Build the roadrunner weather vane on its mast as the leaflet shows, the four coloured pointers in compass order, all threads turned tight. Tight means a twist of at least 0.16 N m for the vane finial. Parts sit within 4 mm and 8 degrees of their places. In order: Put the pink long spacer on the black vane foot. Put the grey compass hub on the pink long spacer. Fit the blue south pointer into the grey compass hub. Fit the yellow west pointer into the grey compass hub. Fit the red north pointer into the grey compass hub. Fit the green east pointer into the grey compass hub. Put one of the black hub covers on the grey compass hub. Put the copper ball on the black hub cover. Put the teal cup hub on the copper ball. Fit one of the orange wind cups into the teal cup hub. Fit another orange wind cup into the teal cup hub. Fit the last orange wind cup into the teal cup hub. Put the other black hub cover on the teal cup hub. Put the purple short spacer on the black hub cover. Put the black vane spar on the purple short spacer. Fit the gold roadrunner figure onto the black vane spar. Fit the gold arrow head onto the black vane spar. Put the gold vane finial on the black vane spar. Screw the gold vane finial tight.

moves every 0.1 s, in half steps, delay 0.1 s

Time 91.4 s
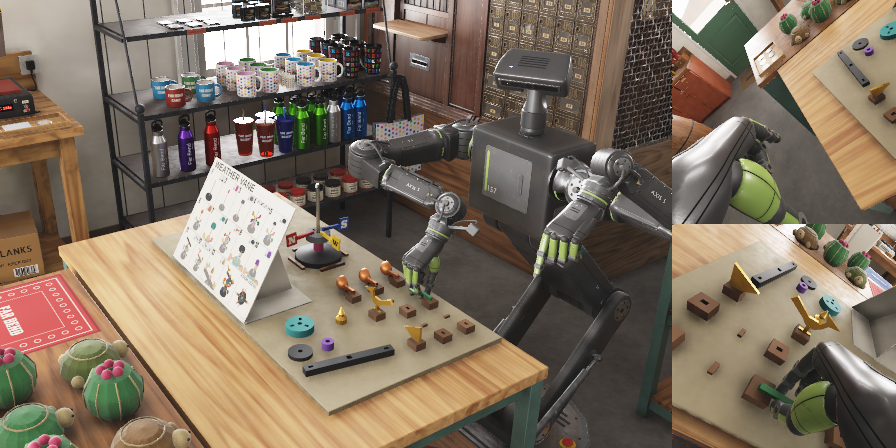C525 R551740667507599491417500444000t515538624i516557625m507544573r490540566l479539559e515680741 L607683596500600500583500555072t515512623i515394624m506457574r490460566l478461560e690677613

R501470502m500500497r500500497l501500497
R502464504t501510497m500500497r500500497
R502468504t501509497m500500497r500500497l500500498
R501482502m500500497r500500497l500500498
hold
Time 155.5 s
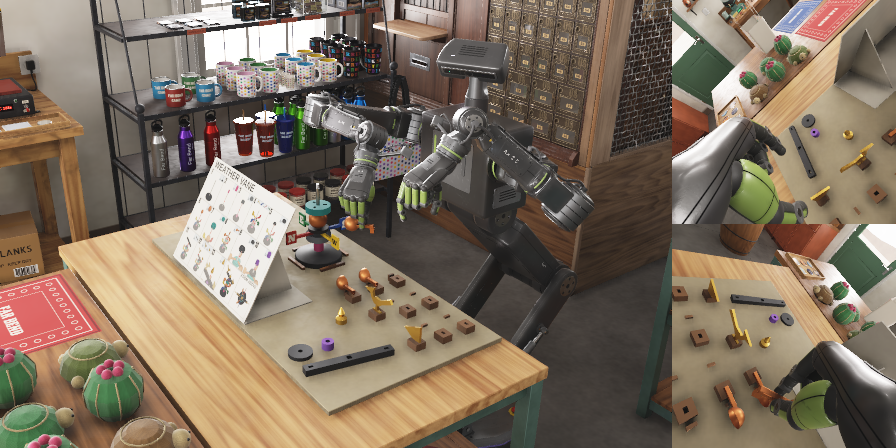C525 R512702691503600497466498406000t515539625i517556627m506545562r490542556l478541551e484660785 L541672636500600500592500540039t515491624i515416626m506456574r490460566l479461560e623670640

R434486529497428504500
R435494535497428504500
R440498544497428504500
R444500551495428503500
R448500558495428503500
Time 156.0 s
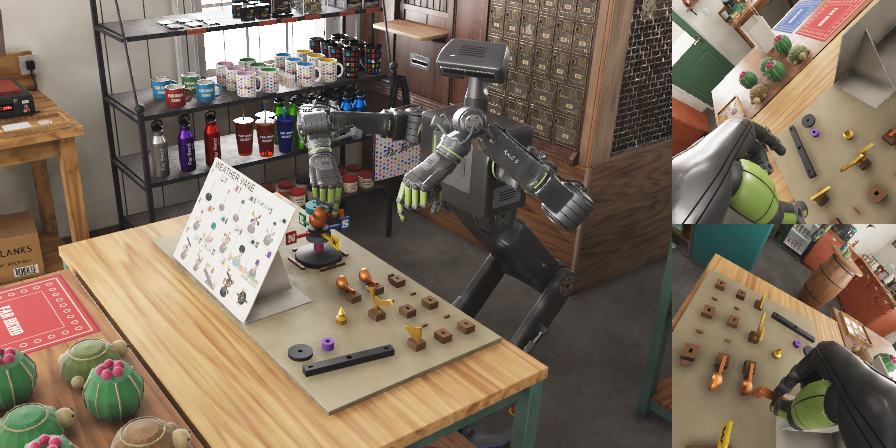C525 R493697699502600496531496405000t515539625i517556627m506545562r490542556l478541551e480671795 L541672636500600500592500540039t515491624i515416626m506456574r490460566l479461560e623670640

R451498561496432502500t504515495r500501499l500501500e500512500
R461498558496442502500
R470498550496452502500
R480498538498466501500
R489496526500480500500
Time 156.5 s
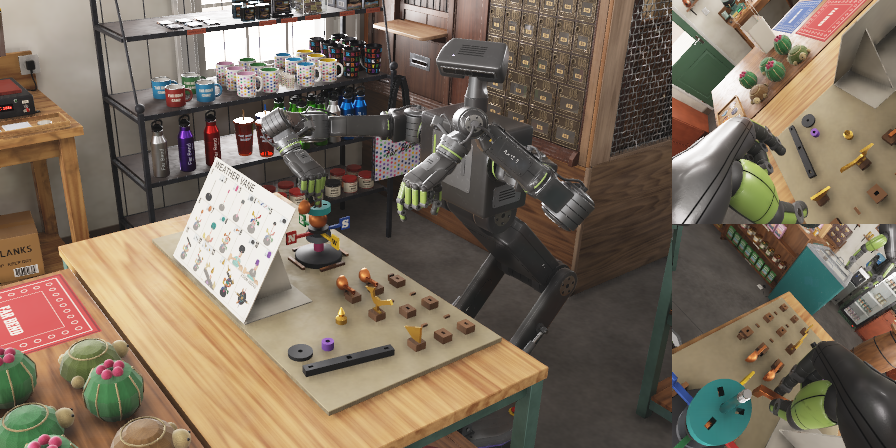C525 R481698713504600493577493436000t516538625i517556627m506545562r490543556l478542551e479675797 L541672636500600500592500540039t515491624i515416626m506456574r490460566l479461560e624670640

R494498515500490500500
hold
hold
R502498504501500502500
hold
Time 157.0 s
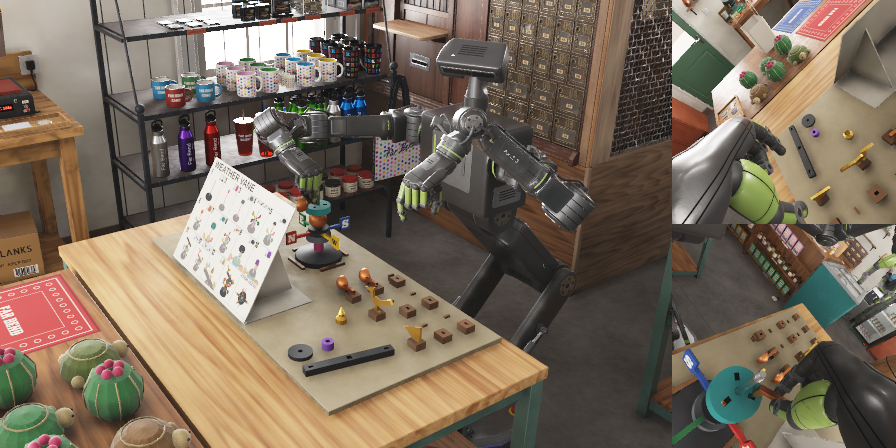C525 R479698716505600493583492444000t516538625i517556627m506545562r490543556l478542551e479676796 L541672636500600500592500540039t515491624i515416626m506456574r490460566l479461560e624670640

R501498502
R501502502500496500500
R502506499498490501500
R502510499497490499500
R501508502499494498500
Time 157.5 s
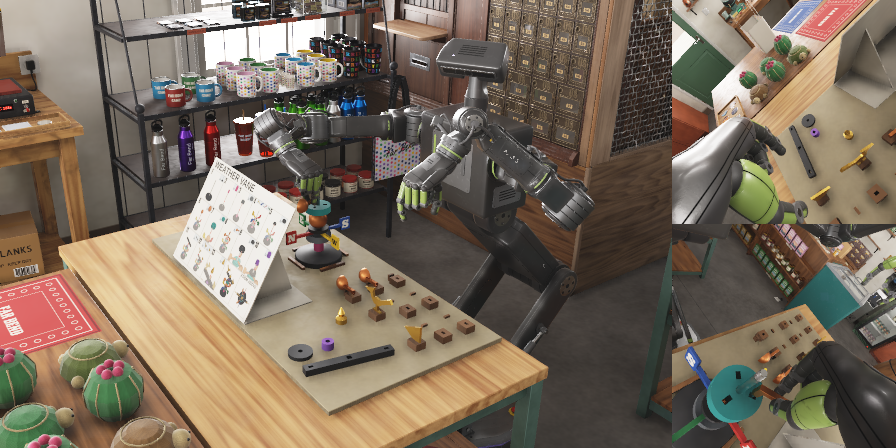C525 R479698716504600493585493447000t516538625i517556627m506545562r490543556l478542551e479676795 L541672636500600500592500540039t515491624i515416626m506456574r490460566l479461560e624670640

R500506504500498500500
R502506504
R502506504
R501504502
hold
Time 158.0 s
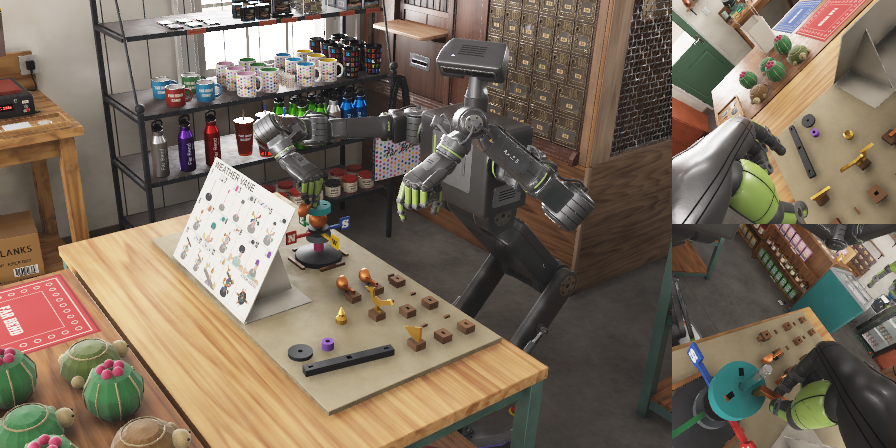C525 R480701715504600493586493449000t516538625i517556627m506545562r490543556l478542551e479677795 L541672636500600500592500540039t515491624i515416626m506456574r490460566l479461560e624670640

hold
hold
R500504504
R500510504498498501500
R500510504
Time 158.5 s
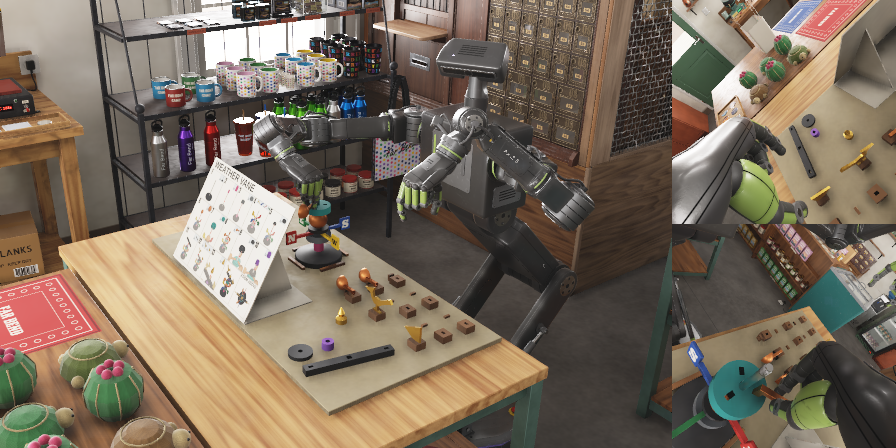C525 R480702715504600493586493449000t516538625i517556627m506545562r490543556l478542551e479678795 L541672636500600500592500540039t515491624i515416626m506456574r490460566l479461560e624670640

R502508504500500500500t503512496i501488496
Rt501504499i500496499
Rt500499500i500501500
Rt500497500i500503500
Rt500495500i500505500
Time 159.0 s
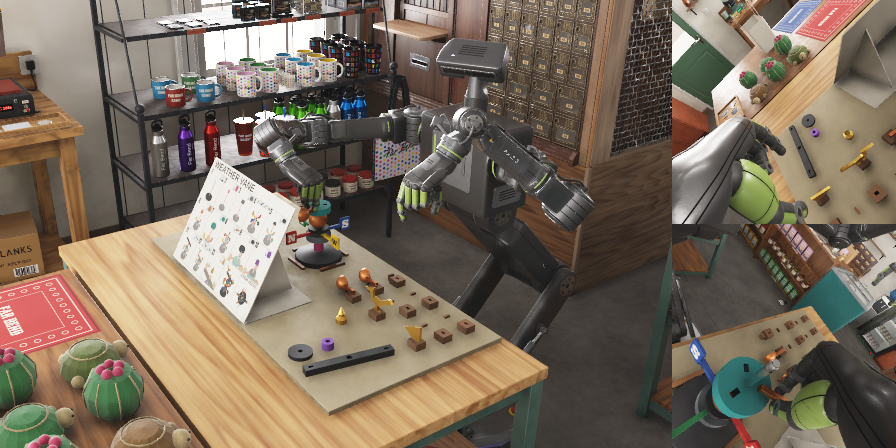C525 R480704716504600493586493450000t516537625i517557627m506545562r490543556l478542551e479679795 L541672636500600500592500540039t515491624i515416626m506456574r490460566l479461560e624670640

Rt500493499i499507498m500499505r500498504l501498503
Rt500496499i499504499m500498507r500499503l500499503
Ri499501499m500497506r500498507l501498506
Rt499501500i499499500m500500505r500499504l500499503
Rm500500505
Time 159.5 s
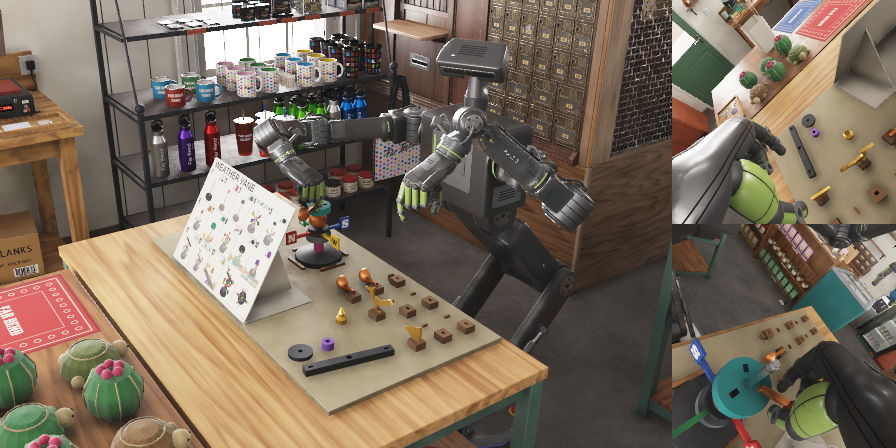C525 R480704716504600493586493450007t516531624i516563626m507543569r490541560l478540554e479679795 L541672636500600500592500540039t515491624i515416626m506456574r490460566l479461560e624670640

Rm500501504r500500502l500500502
hold
Rr500500502
R499496503t500498500i499502500r500500502l501500502
R499482503r500500502
R500462504t500498500i500502500
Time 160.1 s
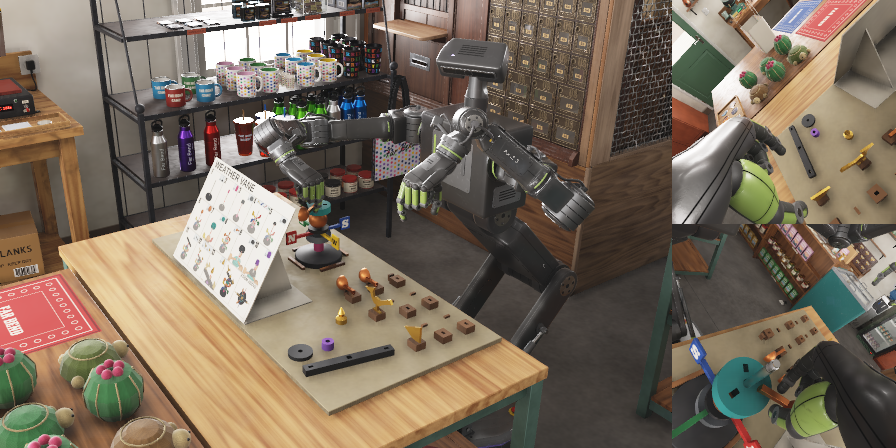C525 R479704716504600493586493450006t515532625i515562626m507544574r490540565l478540558e479679795 L541672636500600500592500540039t515491624i515416626m506456574r490460566l479461560e624670640

R500440504500502500500
R504426503500506500500e504456491
R516432491500522500500e502460504
R528448480503540501500e500472513
R539468472503556501500e497482524
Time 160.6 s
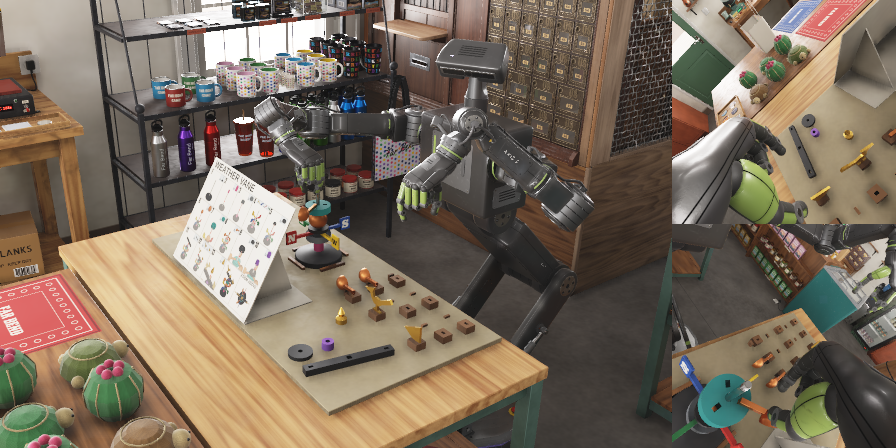C525 R481689715504600493582493444009t515530625i515564626m507544574r490540566l479540559e480671794 L541672636500600500592500540039t515491624i515416626m506456574r490460566l479461560e623670640

R545488466504568500500e497484529
R547494465504570498500e500476525
R549498464504570498500
R549500464502572499500
R548506462501572497500
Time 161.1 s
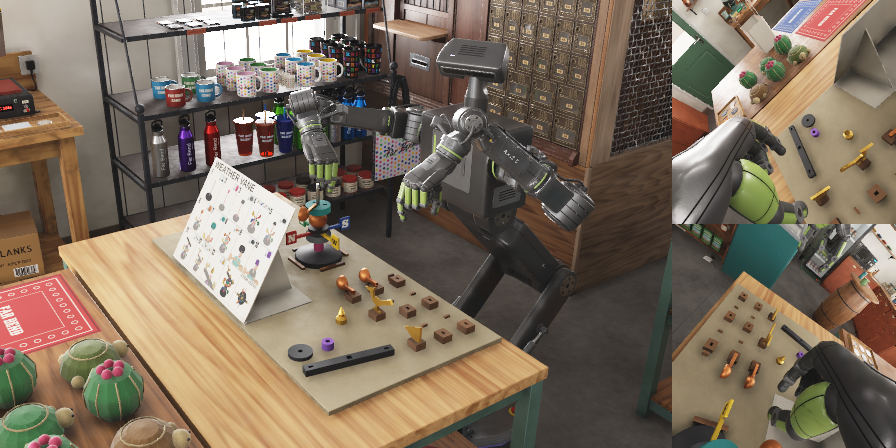C525 R492685705501600496537496407009t515530625i515564626m507544574r490540566l479540559e480664800 L541672636500600500592500540039t515491624i515416626m506456574r490460566l479461560e623670640

R548516462500572496500
R549526464500572496500
R547542465500572496500
R547560465500572496500e527472433
R547584465500568496500
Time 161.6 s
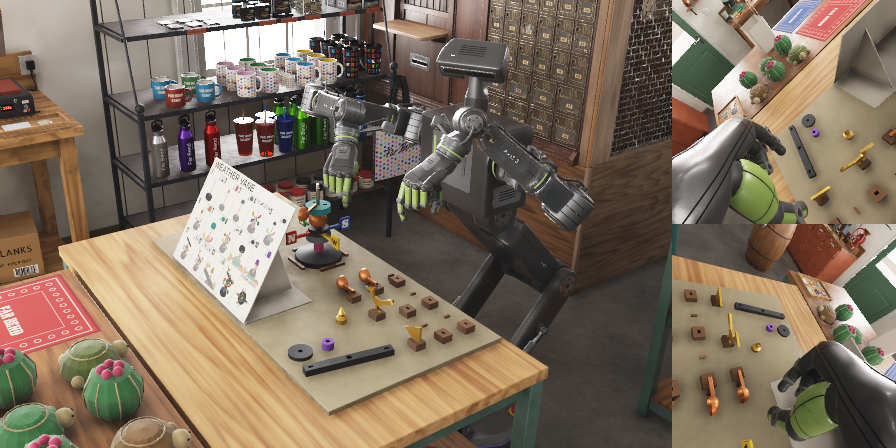C525 R505692695502600497472497404009t515530625i515564626m507544574r490540566l479540559e484654792 L541672636500600500592500540039t515491624i515416626m506456574r490460566l479461560e623670640

R542600468500564496500
R536610474498556496500
R530606479497544499500e526540427
R523594488499534498500e524540439
R518576490499526498500e520540453
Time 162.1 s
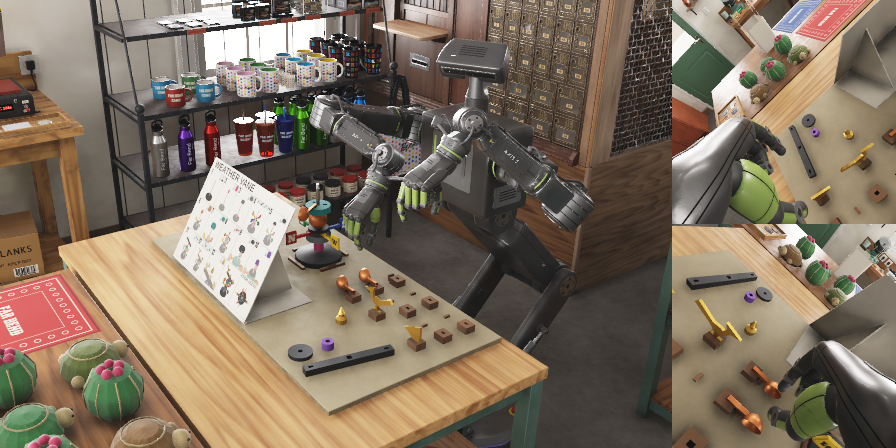C525 R516719686503600496426499432009t515530625i515564626m507544574r490540566l479540559e491659771 L541672636500600500592500540039t515491624i515416626m506456574r490460566l479461560e623670640

R512552493497518499500e516532466
R508532498497512499500
R503514501
hold
hold
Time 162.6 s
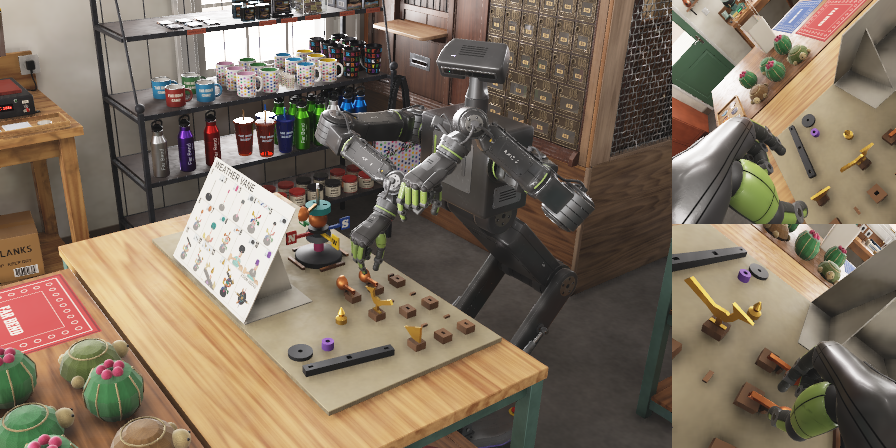C525 R519732684504600494417500445009t515530625i515564626m507544574r490540566l479540559e494666763 L541672636500600500592500540039t515491624i515416626m506456574r490460566l479461560e623670640

hold
hold
R502514504
R502530504500498500500t500506500i500494500
R502534504
R501528502t500506500i500494500
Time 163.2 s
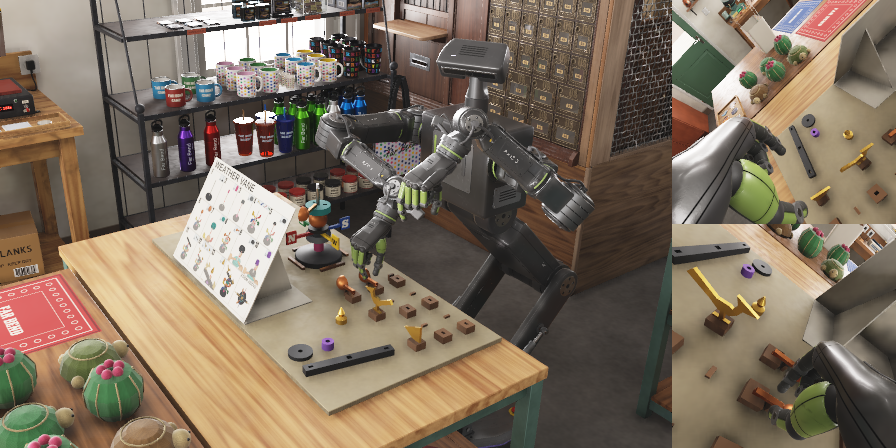C525 R519737684504600494417500444005t515533625i515561626m507544574r490540566l479540559e494668763 L541672636500600500592500540039t515491624i515416626m506456574r490460566l479461560e623670640

R502516504500500500500t500506500i501494500
R502504504t500505500i501494500
Rt501503499i501496499
Rt501508497i501491497m500500499r500500499l500500499
Rt501511496i502488495m500500497r500500497l500500497
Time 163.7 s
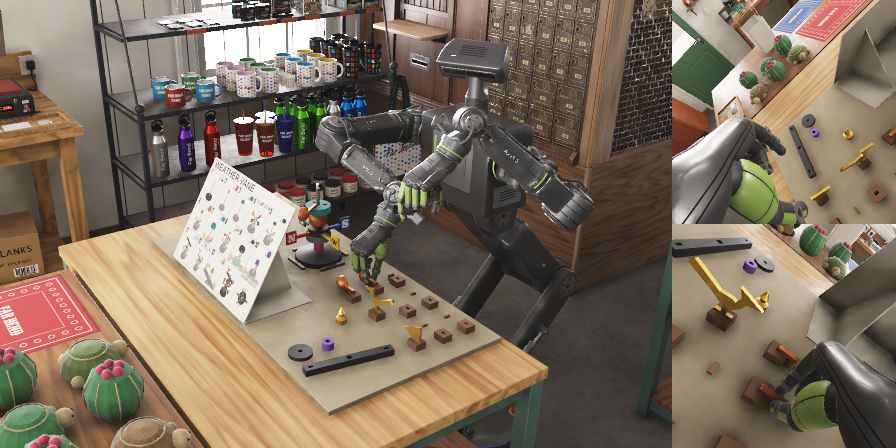C525 R519739684504600494417500444000t515537625i516557626m507544574r490540566l479540559e494670762 L541672636500600500592500540039t515491624i515416626m506456574r490460566l479461560e623670640

R502500504t501512496i502487495
R502486504t501513496i502486495m500500497r500500497l501500497
R502472504m500500497r500500497l501501498
R501464502t501511496i502488496m500500497l501501498e503478501
R502468504t501507498i502492497m500500497r500500497l500500498e504474500
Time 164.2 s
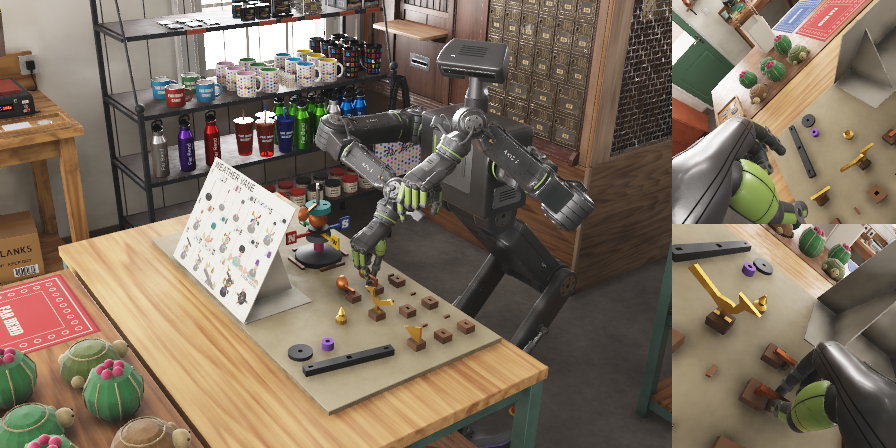C525 R519736684504600494417500444000t515538625i516556626m507544569r490540561l479540555e494669762 L541672636500600500592500540039t515491624i515416626m506456574r490460566l479461560e623670640

R500480504t501508497i502491497m500500497l500500498e501488502
Rt501510497i501489497m500500497r500501497l500500498e500500500
R499498503t501507498i500493498m500500497l500501498
Rt501506498m500500499l500501500
R502494504m500500501r499501501
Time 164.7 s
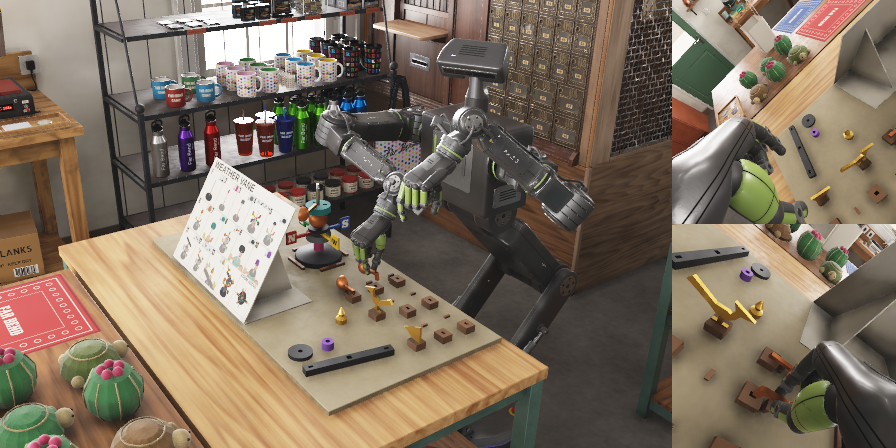C525 R519733684504600494417500444000t514537625i516556626m507544565r490541558l479541552e494666763 L541672636500600500592500540039t515491624i515416626m506456574r490460566l479461560e623669640

R505476509l500500501
R506454515
R506422528501500502500
R506398545e496438534
R499386560501502502500t502508498m500500501e493430549
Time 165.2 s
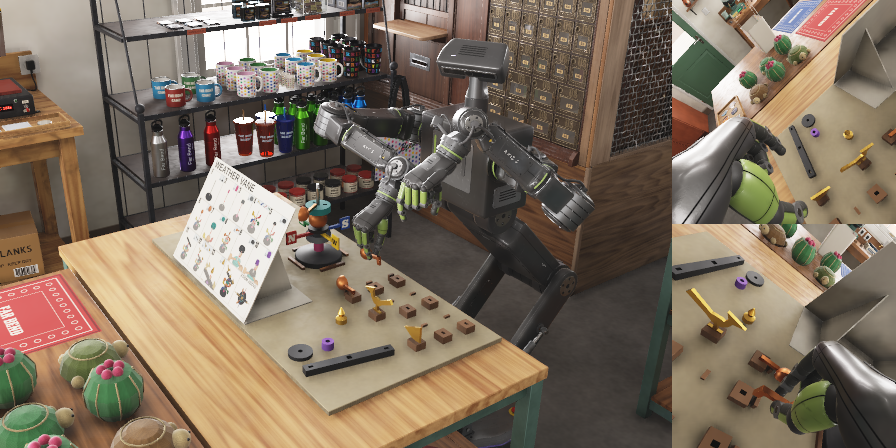C525 R520721688503600495417500444000t514537624i516556626m507544566r490542559l478541553e494661766 L541672636500600500592500540039t515491624i515416626m506456574r490460566l479461560e623669640

R488388575504504503500t502509497i502492497m499500500e489434563
R470404587505504504500t502510497i502490497m500500499r500501499l501500499e481448579
R454422596505504504500t502511497i502489496m500501498r500501498e478460594
R440444603506504506500t502512496i502488495m500501498l500500498
R430464609507504505500t502513496i502487495m500501498r500501498
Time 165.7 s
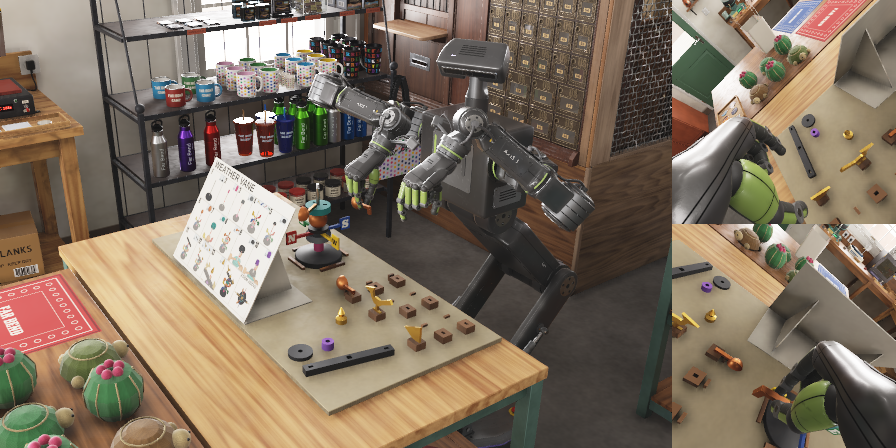C525 R513696710499600497416498446000t515537624i517555626m506545565r490543558l479541552e489645785 L541672636500600500592500540039t515491624i515416626m506456574r490460566l479461560e623670640

R422484607507504505500l500501499
R417496602506504506500e485518615
R413504591507506508500t502511497i501489496
R414508572506504506500t502510497i501490496
R424516537505502504500t502509497i501491497
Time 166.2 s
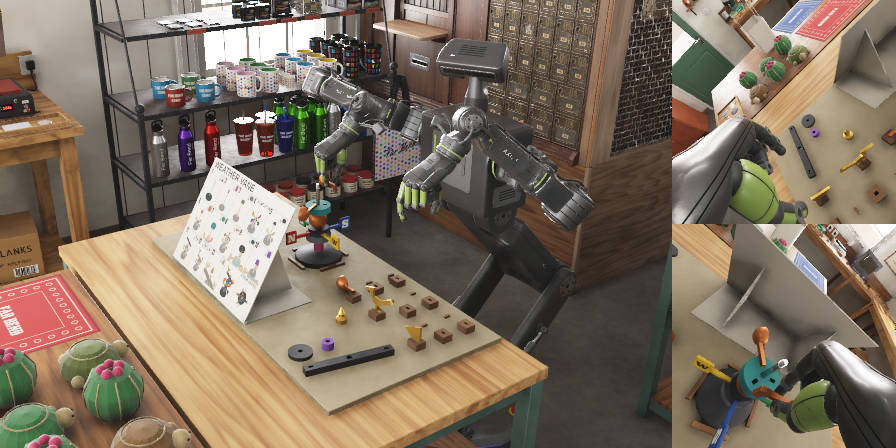C525 R490694736493600503414495450000t515538625i517556626m506545563r490543556l478542551e484648816 L541672637500600500592500540039t515491624i515416626m506456574r490460566l479461560e623670640

R439518501t502510497i501490497
R462516480t502511496i501488496
R481510474t501507498i500491497
R495504482t501506498i501493497m500499501r500499501l500499501
Ri501493498m500499502l501499502
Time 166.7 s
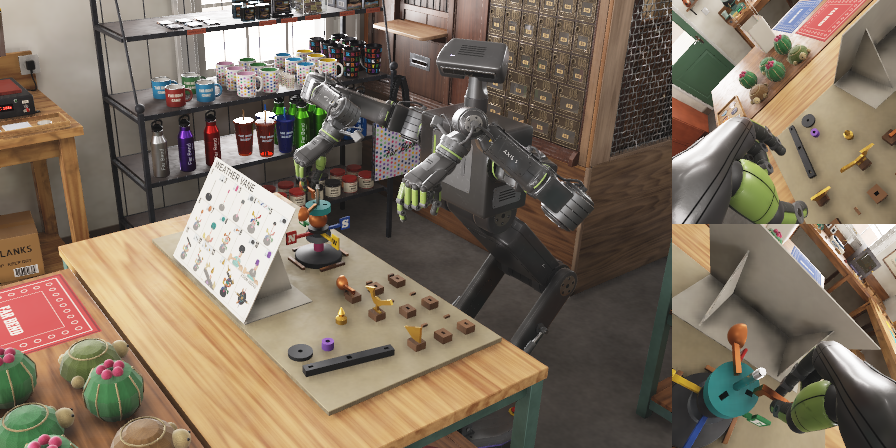C525 R478698735492600504414495450000t515538625i516556626m506545563r490543556l478542551e483654821 L541672636500600500592500540039t515491624i515416626m506456574r490460566l479461560e623670640

Rm500499502r500499502
Rm500500502
R501500502
R501504502503496501500
R503508501506490499500
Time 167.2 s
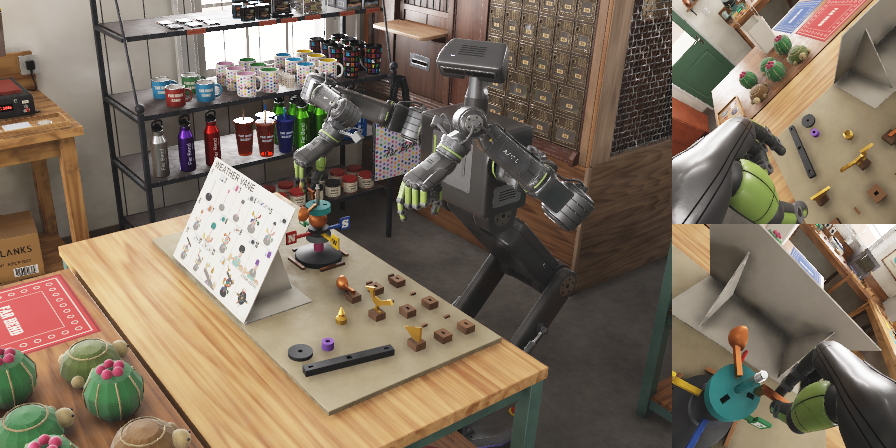C525 R478698734491600504414495450000t515537625i516556626m507545566r490542558l479541553e483654820 L541672636500600500592500540039t515491624i515416626m506456574r490460566l479461560e623670640

R503510501507488501500
R501508502
R501504502
R501504502
R502506504500498500500e501498502
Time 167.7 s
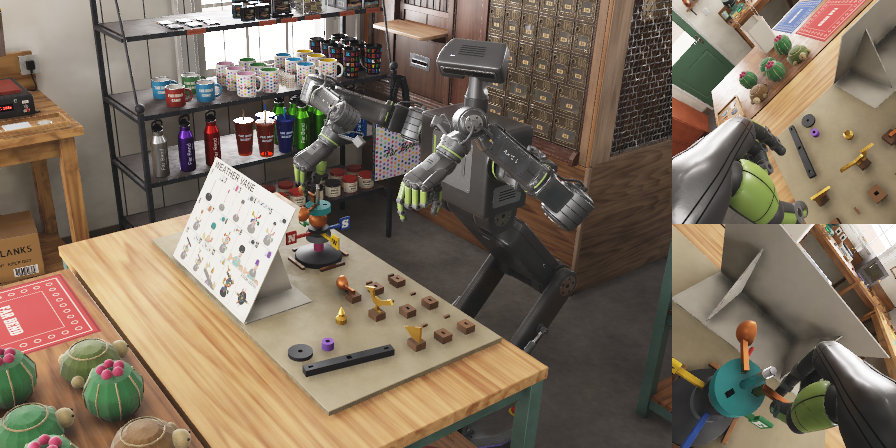C525 R478700734491599507417496444000t515537625i516556626m506545566r490542558l479541553e482655819 L541672636500600500592500540039t515491624i515416626m506456574r490460566l479461560e623670640

R500504504
R499500503
hold
hold
R501502502
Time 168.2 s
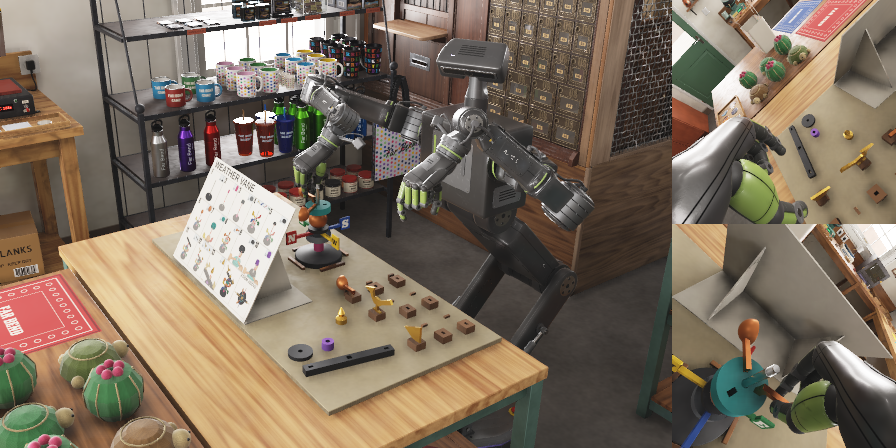C525 R478702734491599507417496444000t515537625i516556626m506545566r490542558l479541553e482655820 L541672636500600500592500540039t515491624i515416626m506456574r490460566l479461560e623670640

R503506501
R504508503
R501506502
R496502500500488500500
R494500497500472500500
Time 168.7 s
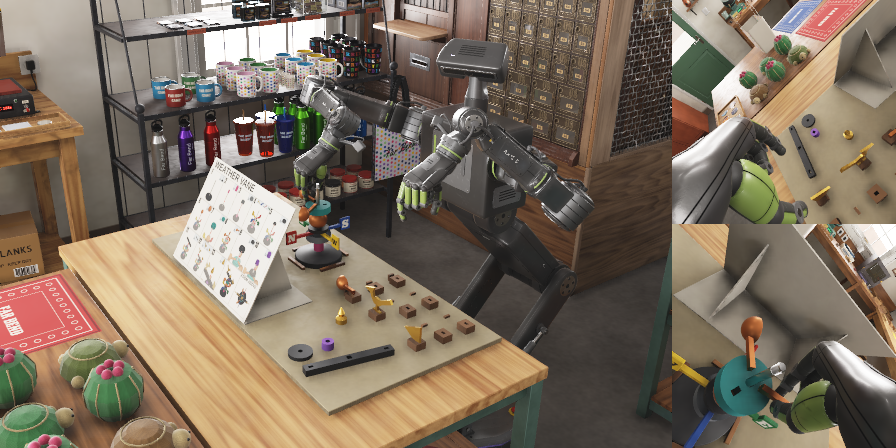C525 R478704734491599507418497443000t515537625i516556626m506545566r490542558l479541553e482656819 L541672636500600500592500540039t515491624i515416626m506456574r490460566l479461560e623670640

R489498492499456498500
R486498487499442498500
R487498484500436500500t501508498r500500501l500500501e501518531
R490500482500436500500t501509498i501491497r500499500
R494498481499436498500t502510497i502490496m500500499r500500499l500500499
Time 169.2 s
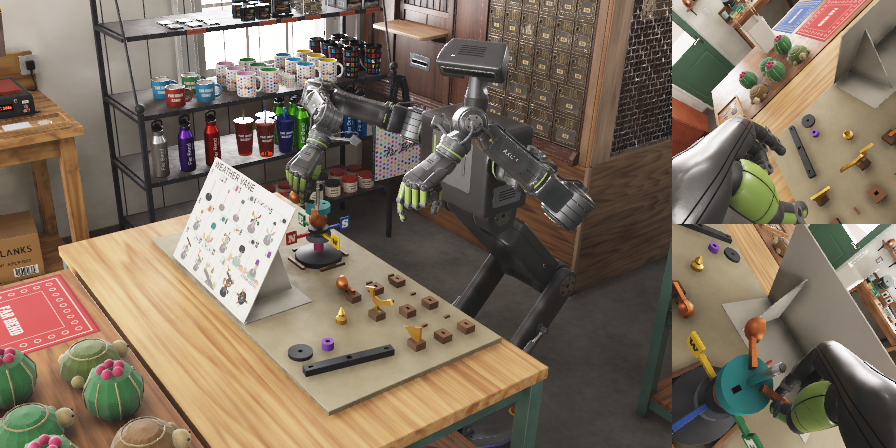C525 R475704730488599503453497412000t515537625i516556626m506545566r490542559l478541553e482660826 L541672637500600500592500540039t515491624i515416626m506456574r490460566l479461560e623670640

R496498480499436498500t502511496i502489496m500500498r500501498
R498498480498436501500t502513496i502488496m500500497r500501498l500501498
R500500479498434501500t502514495i502487495r500501498
R503500480500434500500
R507498480500436500500t502513496
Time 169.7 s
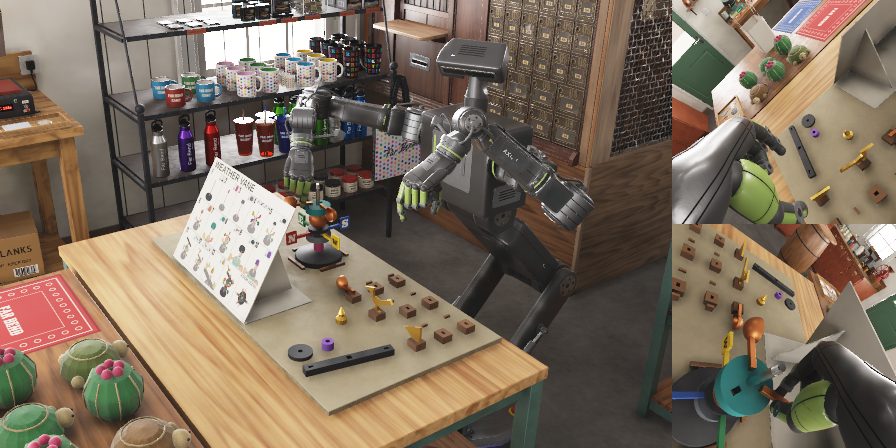C525 R474704724489599495511497401000t515537625i516555626m507545563r490543556l478542551e480666825 L541672636500600500592500540039t515491624i515416626m506456574r490460566l479461560e623670640

R510498481500436500500e492514452
R513498482500434500500e494514447
R515498482497436499500e494512439
R516498484497436499500
R517498489500438500500
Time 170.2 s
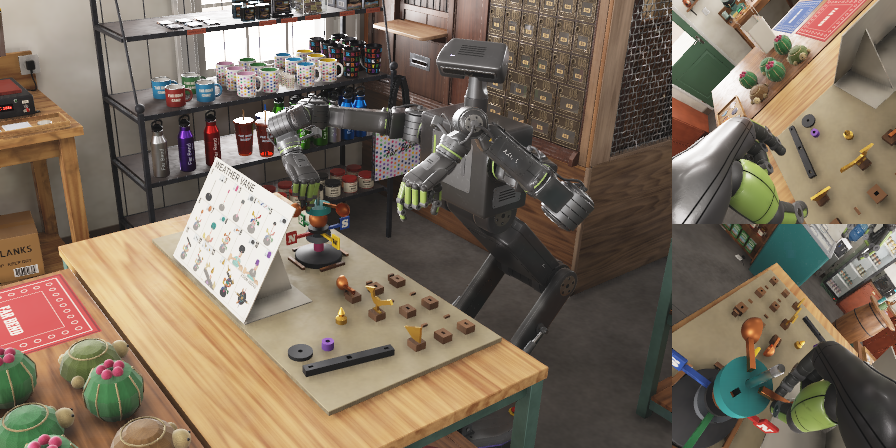C525 R477703718494599490565496424000t515537625i516555626m507545563r490543556l478542551e478671812 L541672636500600500592500540039t515491624i515416626m506456574r490460566l479461560e623670640

R516498491500444500500
R513498495500458500500t502512496i502490496
R510498497500474500500t502508498i501493498
R504500503t502507498i501495498m500500501r500500501
R500502504501502502500t501506499i500496499l501499501
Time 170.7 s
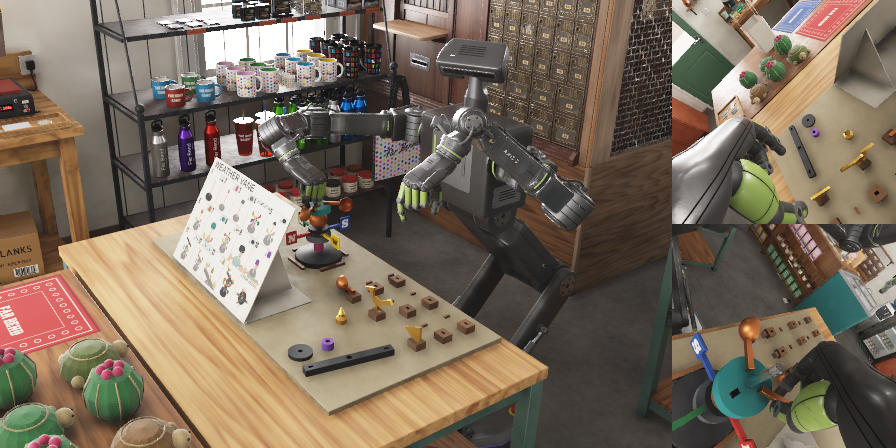C525 R481704715499599488589496455000t515537625i516556626m507545563r490543556l478542551e479673798 L541672636500600500592500540039t515491624i515416626m506456574r490460566l479461560e623670640

R497502504501506502500t500502499i500498499r500499500l500500501
Rt500499500i500500499m500500499r500500499l500501500
Rt500496500i500502500l500501499
Rt500495500i500504500
Rt500495500i499505500m500501503r500498503l501498502
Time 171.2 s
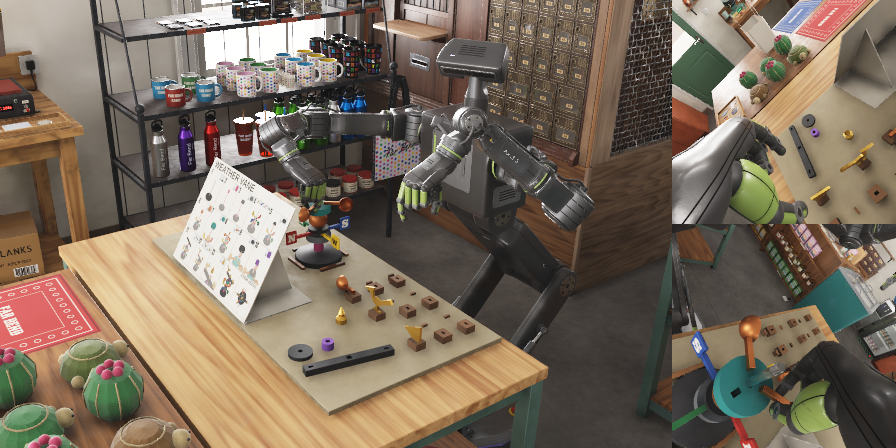C525 R480704715498599489588497453001t514535625i516558626m507545563r490543556l478542551e479673799 L541672636500600500592500540039t515491624i515416626m506456574r490460566l479461560e623670640

R502498504t500498500m500500505r500498506l501497505
Rm500499504r500498506l500499503
Rm500499506r500500502l500499502
Ri500499500r500500502l501499503
Ri500499500m499500505r500500502
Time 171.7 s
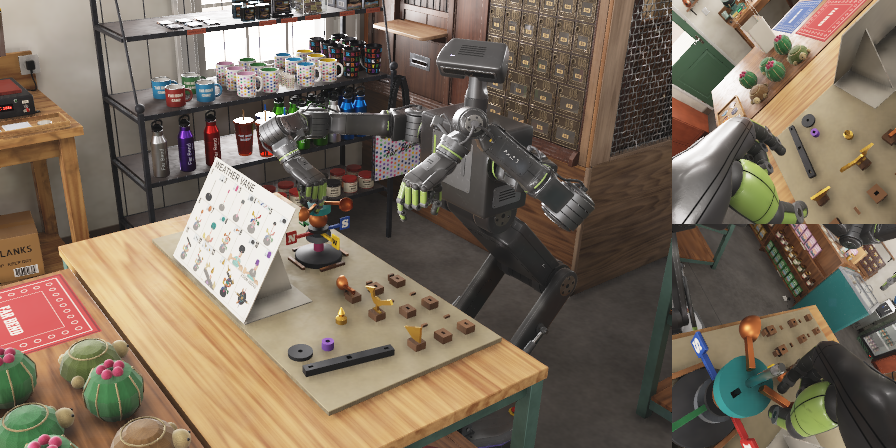C525 R480704716498599489588497453006t514532625i515562626m507544570r490541562l478540555e479673799 L541672636500600500592500540039t515491624i515416626m506456574r490460566l479461560e623670640

Rr500499503
Rr500500502l500500502
R500496504t501498500i500502500m500500501r500500502
R500480504
R503462505498502501500
R505464502500508500500
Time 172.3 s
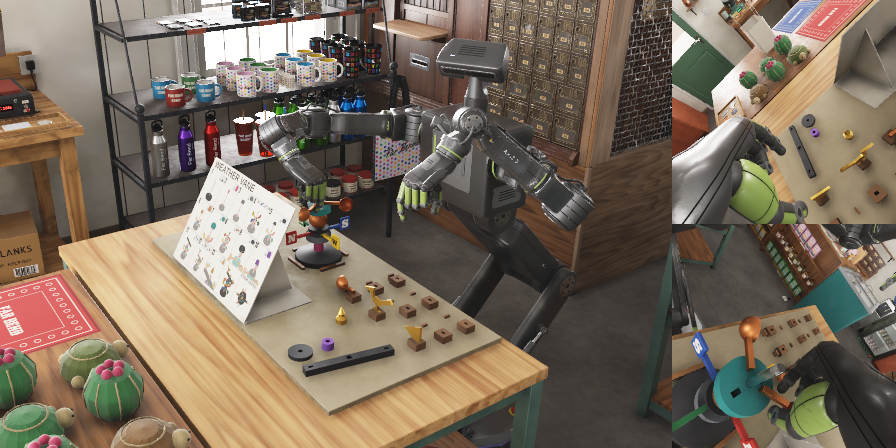C525 R480703716498599489588497453008t515530625i516563626m506544574r490540566l479539559e479672799 L541672636500600500592500540039t515491624i515416626m506456574r490460566l479461560e623670640

R508480493502520499500e501484506
R514508479504538498500e500492512
R516528466504556498500e499498519
R521538459505568497500
R522540456504572495500
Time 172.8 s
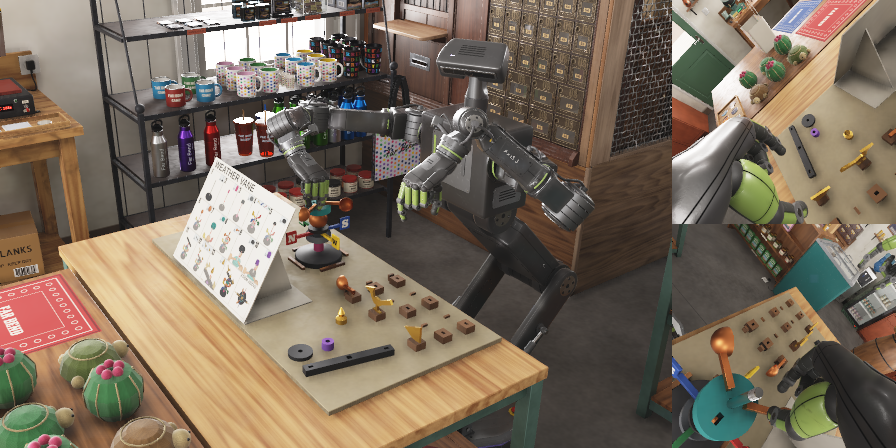C525 R483701711496600492572497431009t515529625i516563626m506544574r490540566l479539559e479669801 L541672636500600500592500540039t515491624i515416626m506456574r490460566l479461560e623670640

R523548458504566495500t500502499
R520560462503556494500t502508499
R512564468502542495500t506513499e501500493
R508564477501526493500t512522499
R504562486500512491500t518528498
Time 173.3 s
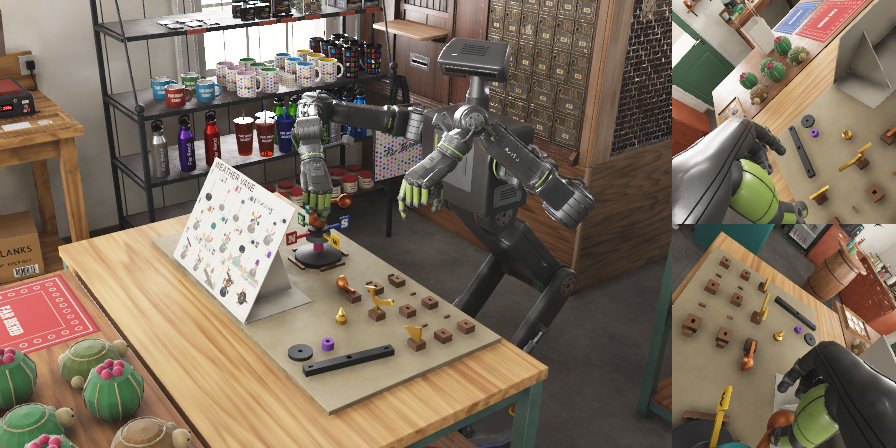C525 R487704702494600498524499403028t502511624i516563626m506544574r490540566l479539559e480663800 L542671638500600500592500540039t515491624i515416626m506456574r490460566l479461560e623670640

R494504497500500500500t522530498i500504500
R494502497499498498500t524532497
Rt521529495
Rt514526493
Rt511520494
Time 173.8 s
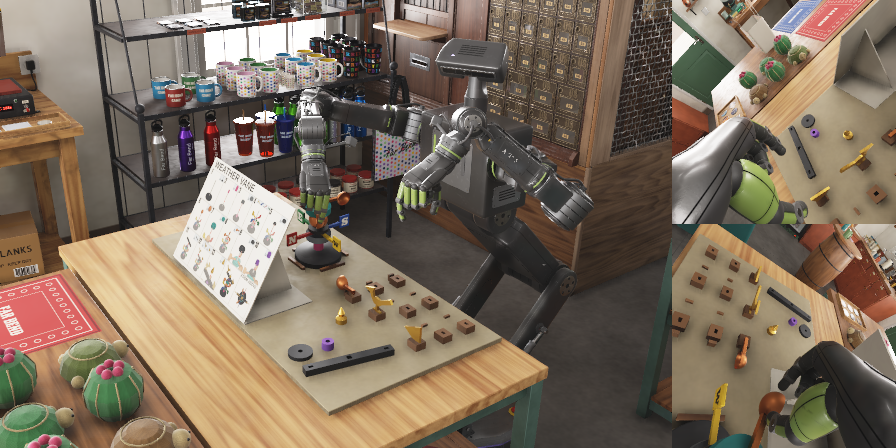C525 R486703701493600501518502402013t516527624i516566626m506544574r490540566l479539559e481660799 L540672637500600500592500540039t515491624i515416626m506456574r490460566l479461560e623670640

Ri499499500
R506506499t504514496
R504504500t503511497
R504504500t501509498
R504502500t500507498
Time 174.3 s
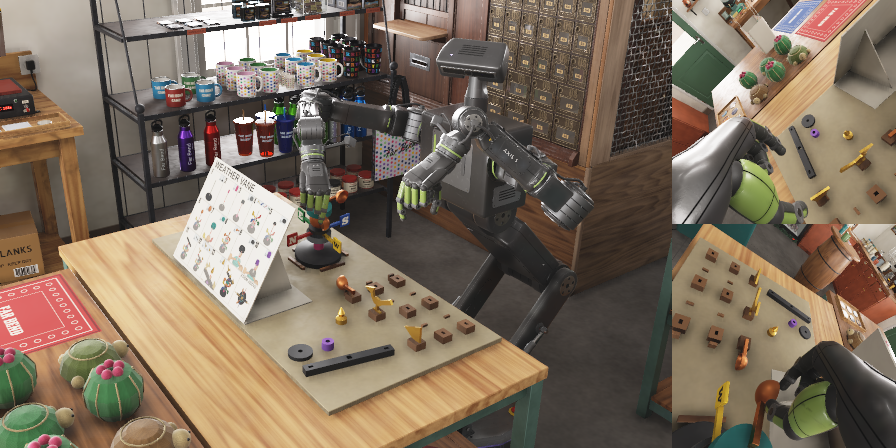C525 R486703701494600499519500402006t522534623i515567626m506544574r490540566l479539559e480661800 L541672637500600500592500540039t515491624i515416626m506456574r490460566l479461560e623670640

R503502501t499506499
R503500501t499505499
R503500501t498504499
R503500501t497505499
Rt497505498
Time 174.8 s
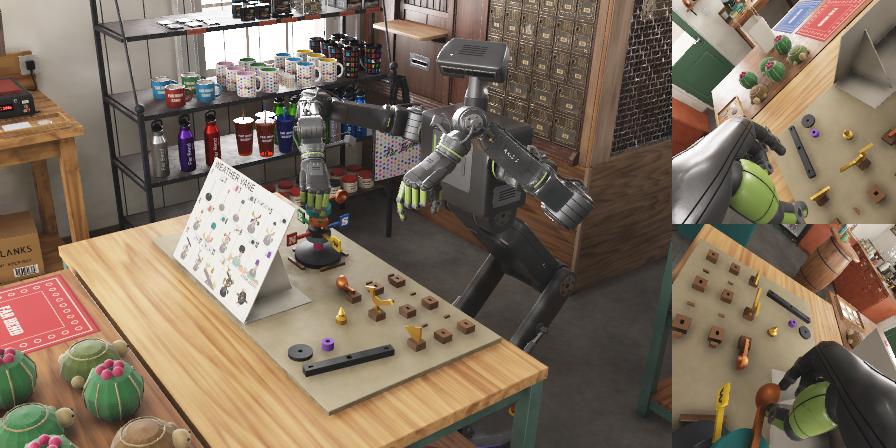C525 R486703702495600499519500402010t519530624i515567626m506544574r490540566l479539559e480661801 L541672637500600500592500540039t515491624i515416626m506456574r490460566l479461560e623670640

R502502499
Rt498508498
Rt498511498
hold
Rt498514498
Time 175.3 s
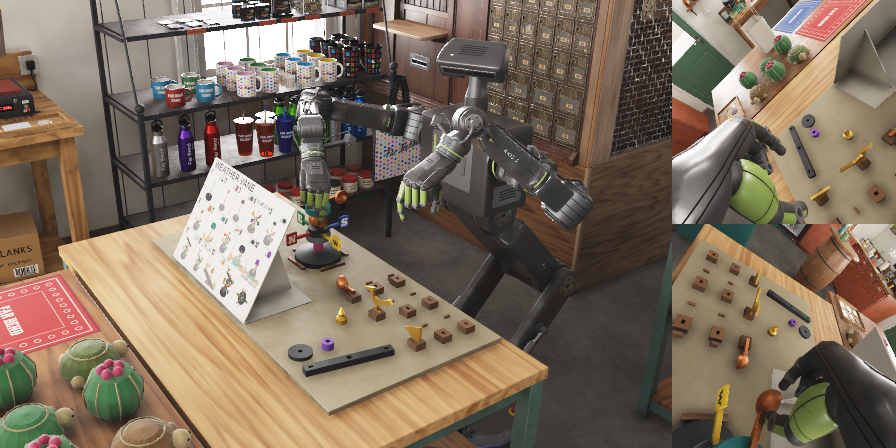C525 R486702703495600499518500402017t516523625i515567626m506544574r490540566l479539559e480661801 L541672637500600500592500540039t515491624i515416626m506456574r490460566l479461560e623670640

R502500499t498515497
R502498499t498515497
R501498502t498515497
R501496502t498516496
R503494501t499516496
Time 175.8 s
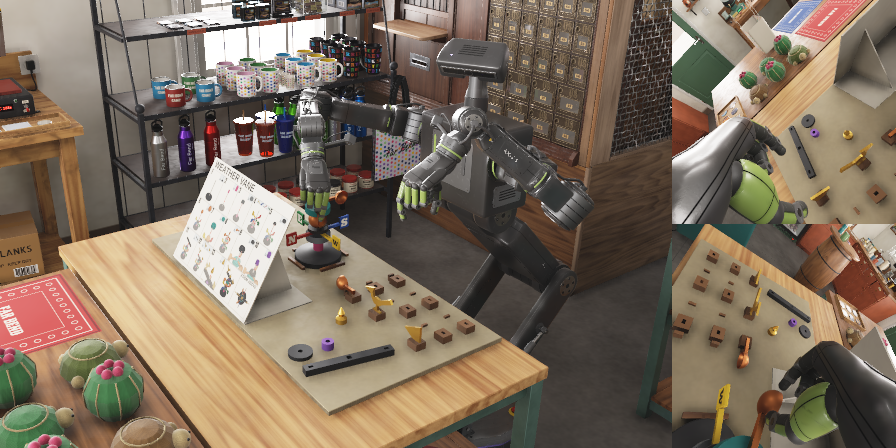C525 R486702703495600499518500402016t515525625i515567626m506544574r490540566l479539559e480661802 L541672637500600500592500540039t515491624i515416626m506456574r490460566l479461560e623670640

R503492501
R503492501
R501494502t499515496
R500496500
R502494499t500513496
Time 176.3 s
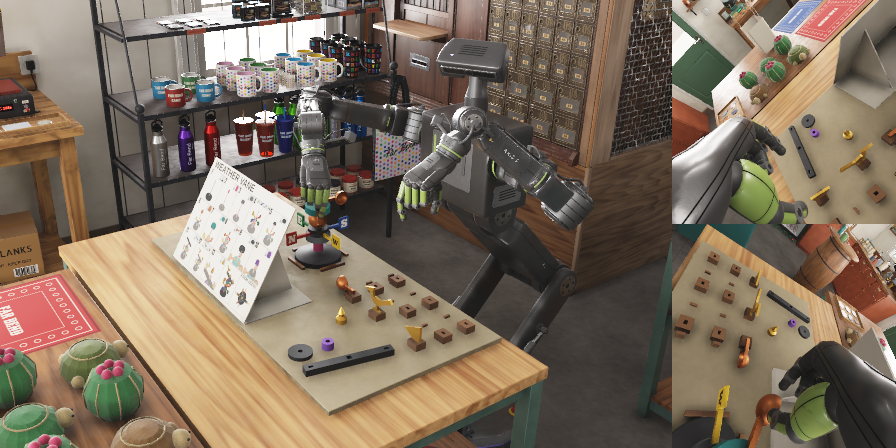C525 R487701704495600499518500402012t514528624i515567626m506544574r490540566l479539559e480660803 L541672637500600500592500540039t515491624i515416626m506456574r490460566l479461560e623670640

R502490499t501512497
R502484499t502511497
R502474499t502507498
R501468502t501493502e505480497
R500462504t500488503
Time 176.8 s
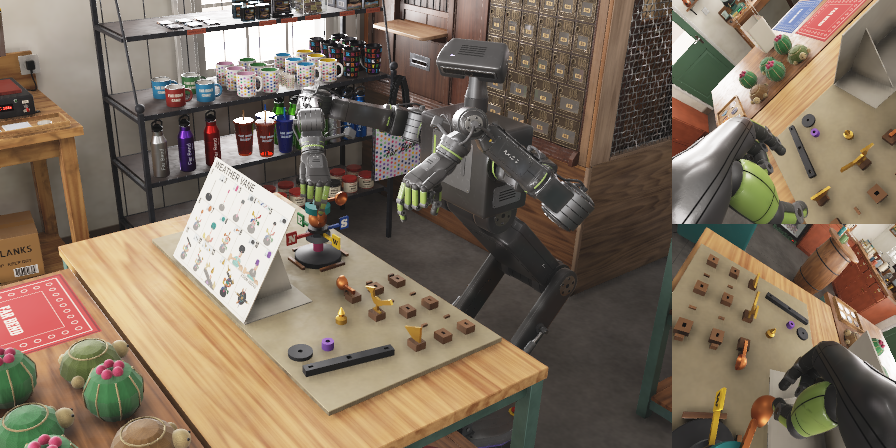C525 R487698704495600499519500402000t515540621i515567626m506544574r490540566l479539559e481659803 L541672636500600500592500540039t515491624i515416626m506456574r490460566l479461560e623670640

R500460504t500489503
R500466504
R502478504
R501490502t500499500
hold
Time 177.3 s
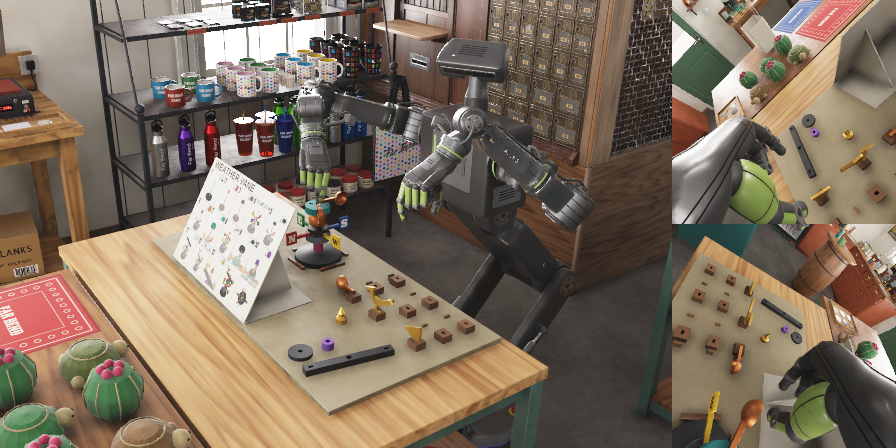C525 R487689704495600499519500402012t515528624i515567626m506544574r490540566l479539559e482655802 L541672636500600500592500540039t515491624i515416626m506456574r490460566l479461560e623669640

hold
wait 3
R500498504
R498498505
hold
R500498504
